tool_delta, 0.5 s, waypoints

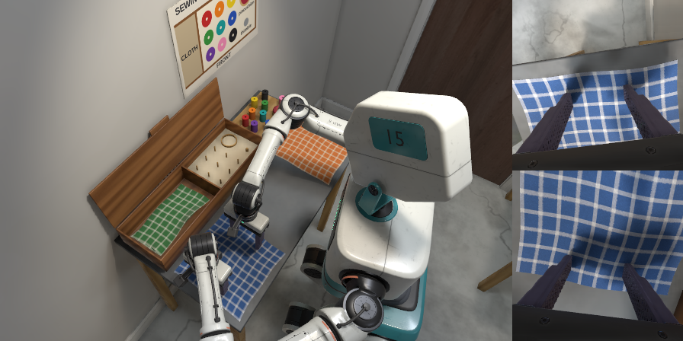R -16 1085 506, 0 100 0, -83 0 55, 77. L -118 1086 363, 0 100 0, -83 0 55, 77. Base. Camera 1107, 1 81 58, 100 -1 0

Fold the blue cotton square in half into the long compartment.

R500500511500500500500 L500500510500500500500
